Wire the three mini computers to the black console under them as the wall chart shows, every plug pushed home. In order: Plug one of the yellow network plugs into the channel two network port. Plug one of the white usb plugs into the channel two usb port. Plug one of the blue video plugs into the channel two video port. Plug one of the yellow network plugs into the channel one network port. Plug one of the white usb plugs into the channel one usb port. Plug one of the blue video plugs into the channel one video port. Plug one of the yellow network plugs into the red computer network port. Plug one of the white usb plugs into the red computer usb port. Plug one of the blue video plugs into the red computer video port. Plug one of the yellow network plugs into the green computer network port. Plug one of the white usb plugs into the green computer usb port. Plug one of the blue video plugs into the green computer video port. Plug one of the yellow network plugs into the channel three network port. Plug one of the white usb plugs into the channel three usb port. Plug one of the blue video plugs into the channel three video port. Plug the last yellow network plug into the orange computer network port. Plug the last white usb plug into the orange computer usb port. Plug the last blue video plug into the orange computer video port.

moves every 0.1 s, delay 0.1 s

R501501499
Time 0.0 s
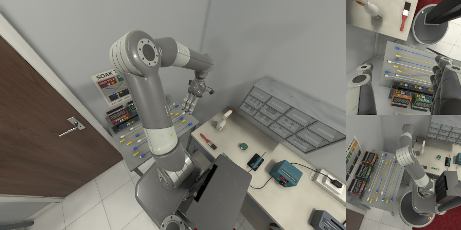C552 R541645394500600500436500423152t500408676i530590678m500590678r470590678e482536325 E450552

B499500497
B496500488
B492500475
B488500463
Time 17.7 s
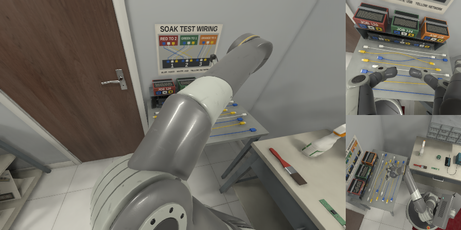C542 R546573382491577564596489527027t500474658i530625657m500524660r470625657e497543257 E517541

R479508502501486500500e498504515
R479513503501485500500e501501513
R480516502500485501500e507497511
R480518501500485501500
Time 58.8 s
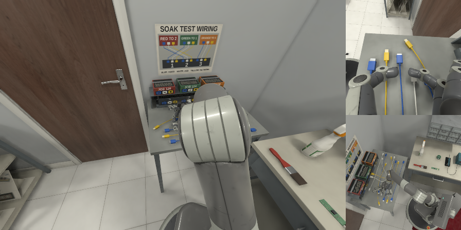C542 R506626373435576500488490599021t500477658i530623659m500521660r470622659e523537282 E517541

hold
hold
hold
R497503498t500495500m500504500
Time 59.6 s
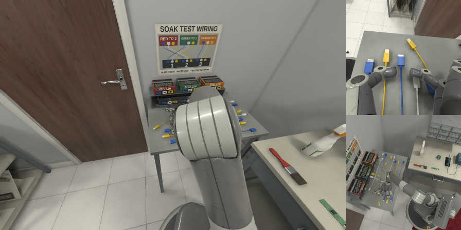C542 R502632372435576498485490598029t500473658i530623659m500525660r470622659e522538283 E517541

R498508497
R499503498
R496501498
R493501497
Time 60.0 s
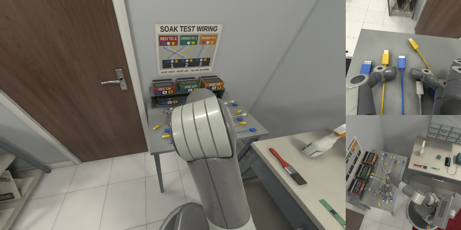C542 R499635372436576498485490598030t500472658i530623659m500526660r470622659e520539284 E517541

R492501496e483512509
R495502497e483513510
R499504498
R501504499
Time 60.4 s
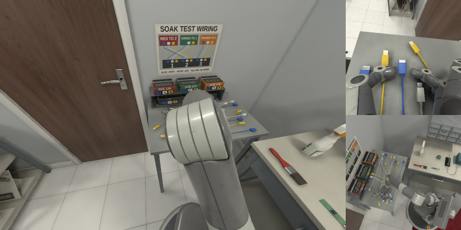C542 R497636371436577498484490598030t500472658i530623659m500526660r470622659e518539283 E517541

R502504499r500502498
Rr500503497
hold
Rt500500501
Rr500504496
Rt500504501i500502498m500496500r500503497
Rt500505501m500495500r500502498
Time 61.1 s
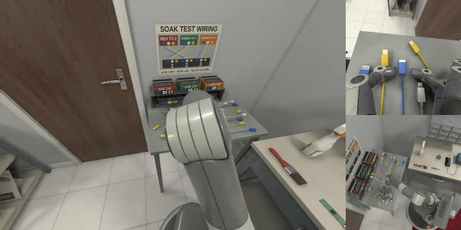C542 R497636371436576498484490598030t500472657i530623659m500526660r470623659e518540283 E517541

Ri500502498m500495500
Rt500504500m500495500
Rm500495500
Rt500503500m500495500
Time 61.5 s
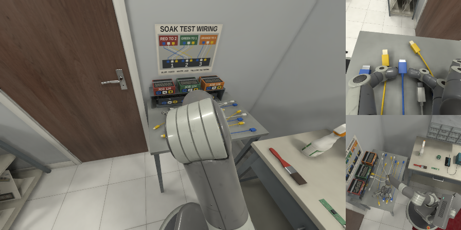C542 R497636371436576498484490598020t500476658i530622659m500519660r470623659e518540283 E517541

Rt500503500m500499500
Rt500506497i500501499m500489494r500500499
Rt500513493i500498502m500478487r500497503
Rt500518490i500494505m500470480r500493506
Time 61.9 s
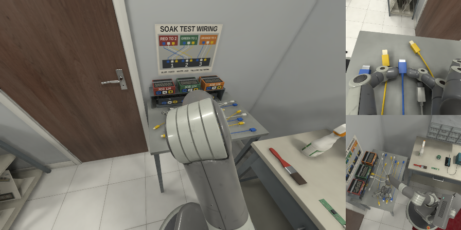C542 R497636371436576498484489598016t500478657i530622660m500517660r470622659e518540283 E517541

Rt500518490i500492506r500491507
Rt500519489i500491506r500490508
Ri500493505
R501504498i500492505m500471481
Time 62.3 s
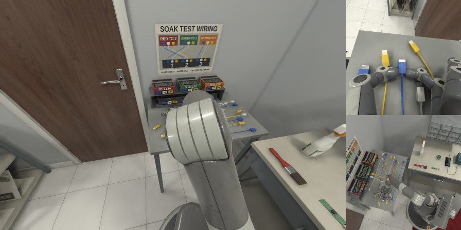C542 R497636371436577499485488598014t500478657i530611668m500515659r470620661e518539283 E517541

Ri500492505r500490508
Ri500509494r500506495
Ri500516488r500510491
Rt500519489i500513490r500512489
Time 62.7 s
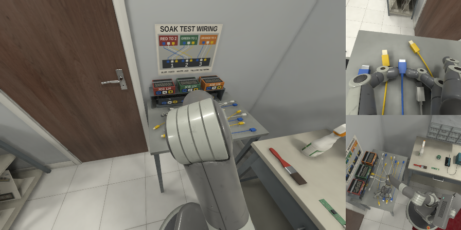C542 R497636371436577499485488598014t500478657i530608670m500515660r470620661e518539282 E517541

Ri500506495r500506494
Ri500506495r500499500
Rr500495505
Ri500506494r500494506
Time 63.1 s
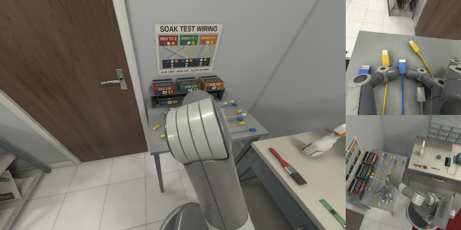C542 R497636371436576498485490598014t500478657i530620662m500516660r470628654e518540283 E517541

hold
hold
hold
R501501498
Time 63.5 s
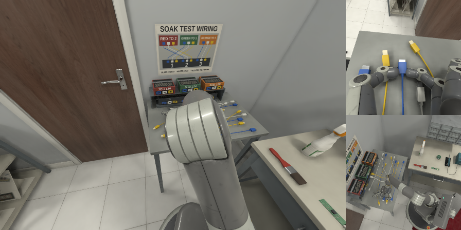C542 R497636371436576498485490598014t500478657i530620661m500516660r470624658e518540283 E517541

R501498498500501500500
R502491498500503501500
R504483498500506501500
R508477498500510500500
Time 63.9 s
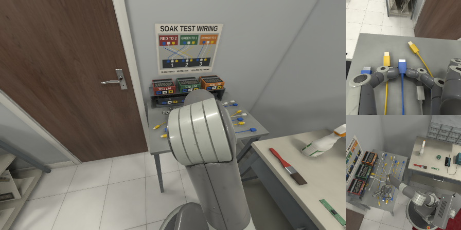C542 R497633371435576500488490599014t500479658i530619662m500515660r470623658e519539281 E517541

R511474498500514500500e493497487
R515474498500516500500
R518475499500516499500
R521478501500516500500
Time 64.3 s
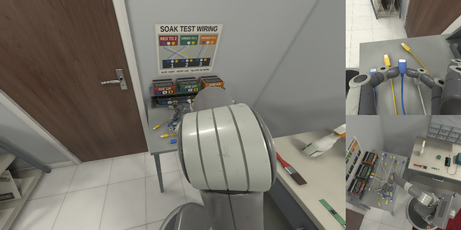C542 R503623371437576514510491599014t500479658i530619662m500515660r470623659e523533271 E517541

R522480504500517500500e487503494
R522484508500517499500e478507501
R520488512500517499500e473511508
R520493517500517500500e468515515
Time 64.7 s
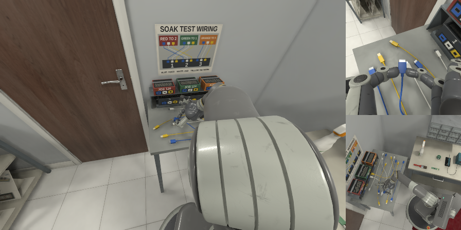C542 R512615375443577529536492593014t500479658i530619662m500515660r470623659e525530262 E517541

R518497520500517500500e465518521
R516501523500518500500
R513504524500518500500
R511506525500517500500
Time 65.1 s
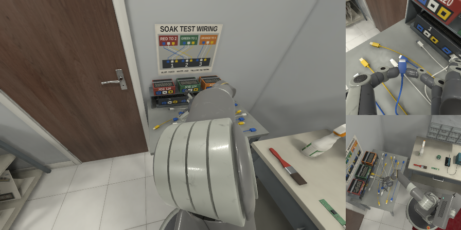C542 R520615386452577542559493580014t500479658i530619662m500515660r470623659e516534265 E517541

R509507526500517500500
R509508526501518500500
R508508526501518500500
R507508526500517500500
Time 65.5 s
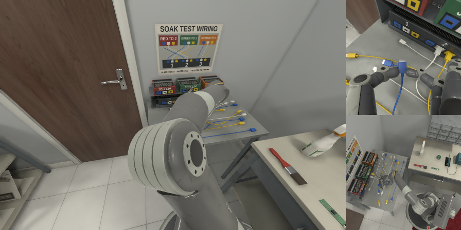C542 R524618398465577553579494562014t500479658i530619662m500515660r470623659e505542273 E517541

R506510526500517500500e465540529
R505510526501518501500e465543528
R504510526501518501500
R504509526501517500500
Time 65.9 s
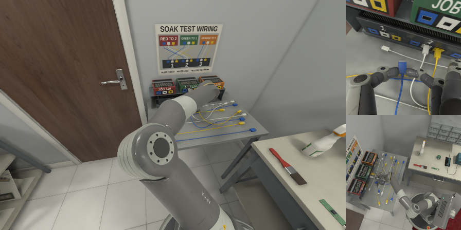C542 R527622411479578560592495539014t500479658i530619662m500515660r470623659e494554281 E517541

R503509524501516500500
R502509520501513500500
R501507516501510500500
R500504509501507500500
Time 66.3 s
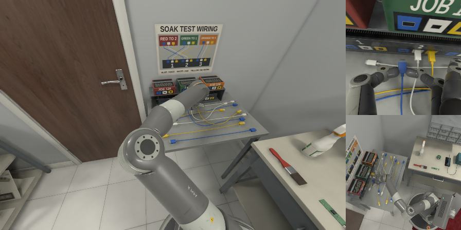C542 R528626422492578563598496517014t500479658i530619662m500515660r470623659e486567289 E517541

R500502504501504500500
hold
hold
hold
R500499500
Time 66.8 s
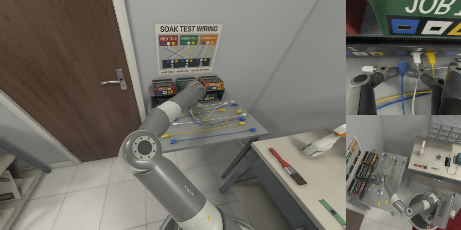C542 R528627424496577563599496512014t500479658i530619662m500515660r470623659e484571291 E517541

R500499503500501500500
R499500506
R498500507
R499499506
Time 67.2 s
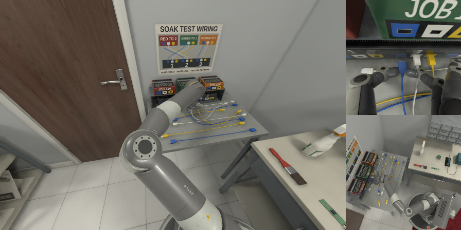C542 R527627426496577563599496511014t500479658i530619662m500515660r470623659e484572292 E517541

R499499505
R500499503
R500499501
hold
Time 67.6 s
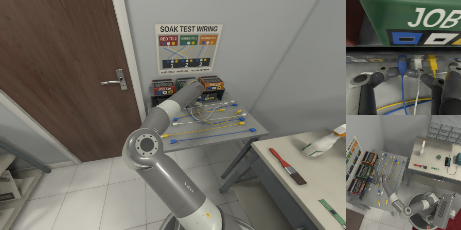C542 R527627428496578563599496511014t500479658i530619662m500515660r470623659e485573294 E517541

hold
R500499502
R500500503
R500500505e499519515
R500501507
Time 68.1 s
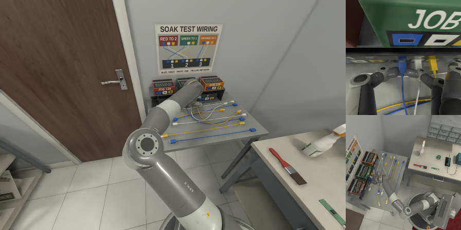C542 R527627429496577563599496511014t500478658i530619662m500515660r470623659e485573295 E517541

R499501508
R500502506
hold
hold
Rt500510495i500503497m500484492r500501499
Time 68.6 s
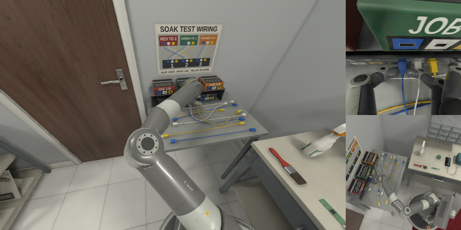C542 R526626431496577563599495511014t500478657i530619662m500515660r470623659e485574296 E517541

R500501503t500500501i500501500m500499500r500499500
R500501502t500498500m500501500r500501500
R501500500t500497500m500503500
R501500498t500496500i500503497m500504500r500501500
Rt500495500m500507501
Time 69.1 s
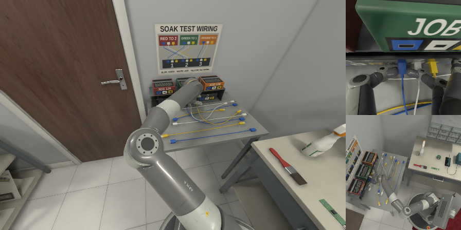C542 R526626430496577563599496511018t500476658i530620661m500517659r470624658e485574295 E517541

R501500498t500498500m500507501r500500499
Rt500500501i500502498m500507501
Rt500501500i500502499m500506501r500504497
Ri500502499r500503497
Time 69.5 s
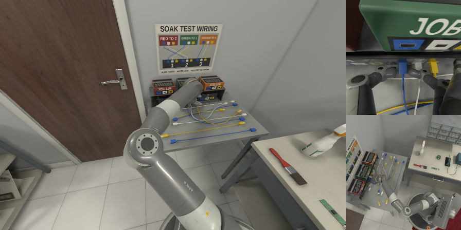C542 R526626430496577563599495511026t500474658i530624658m500523659r470621661e485574295 E517541

R502499498t500501500r500504496
R502498498m500503502
R502495497
R501490493500499500500i500501499
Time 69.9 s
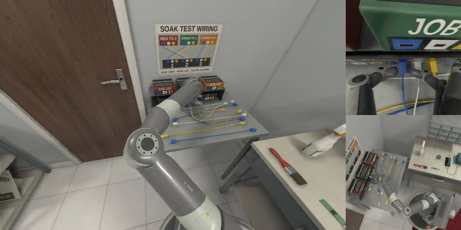C542 R526626430496577563599495511027t500475658i530624658m500525660r470624657e485574295 E517541

R501486488500497500500m500499500
R501483481500493501500m500498499
R501483473500489501500i500502498m500497499
R500485466500485501500e508480487
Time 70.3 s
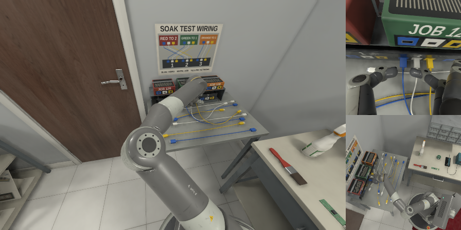C542 R527620424491577563598496519027t500475658i530623658m500525660r470624657e487568291 E517541

R498489461500483501500
R497493459500483501500
R496494459499482501500
R495495459499482501500
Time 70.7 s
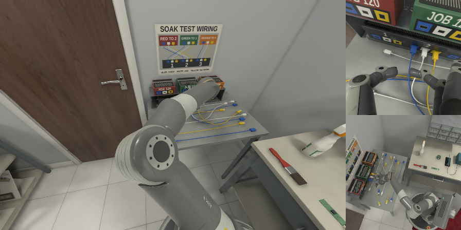C542 R525616407475577559590497543025t500475658i530623659m500523660r470625657e494553279 E517541

R495496459499482501500e517483487
R494496457499482501500
R494496458499482500500
R494497458498482500500
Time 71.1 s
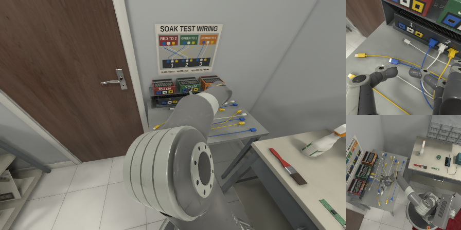C542 R522615389459576550575498566025t500475658i530623659m500523660r470625657e506540267 E517541

R493497457498481501500e518489492
R493497457499481501500e516491492
R494498456499482500500e514493493
R494499456498482500500e509496495
